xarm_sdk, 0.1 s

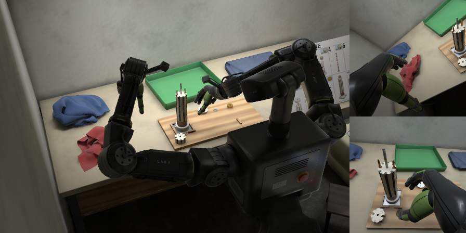R 460 74 163, 17 50 -85, 95 -30 1, 59, tips 15 10 125, 23 83 125, 6 84 126, -10 40 66, -21 39 59. L 377 354 327, 0 0 -100, -100 0 0, 96, tips 15 12 123, 21 -106 124, 4 -106 125, -13 -107 122, -28 -104 102. Base. Camera -787 631 1180, 74 -27 -62, -37 -93 -4
right.set_servo_cartesian([459.6, 74.3, 162.9, 179.3, -31.5, 72.8])
right.set_gripper_position(521)
right.move_thumb(15.3, 9.8, 124.5)
right.move_index(23.2, 83.2, 125.4)
right.move_middle(6.4, 83.9, 125.7)
right.move_ring(-9.6, 40.3, 65.6)
right.move_little(-20.9, 39.2, 59.4)
left.set_servo_cartesian([377.5, 354.4, 327.2, 179.9, -0.2, -89.9])
left.set_gripper_position(850)
left.move_thumb(15.0, 12.0, 123.1)
left.move_index(21.1, -105.6, 124.2)
left.move_middle(4.0, -106.2, 125.3)
left.move_ring(-12.6, -106.9, 121.5)
left.move_little(-28.2, -104.4, 102.2)
base.move(0.0, 0.0, 0.0)

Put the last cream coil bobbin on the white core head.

right.set_servo_cartesian([440.7, 92.2, 142.0, 179.2, -32.1, 63.3])
right.set_gripper_position(518)
right.move_thumb(15.2, 10.0, 124.5)
right.move_index(23.2, 83.0, 125.4)
right.move_middle(6.4, 84.4, 125.7)
right.move_ring(-9.7, 40.1, 65.9)
right.move_little(-20.7, 39.3, 59.5)
left.set_servo_cartesian([377.3, 354.3, 327.3, 180.0, -0.1, -89.9])
base.move(0.0, 0.1, 0.0)
